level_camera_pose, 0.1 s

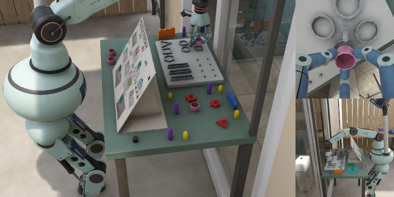R 215 905 1558, 0 100 1, 89 0 46, 29, tips 0 -22 146, 20 12 146, -20 12 146. Base. Camera 978, -2 63 78, 100 3 0
R554726639500600501589500546029t500500500i500500500m500500500 B500500500

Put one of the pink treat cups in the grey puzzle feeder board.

R554729638500600500589499546014t500512495i485491493m514491493
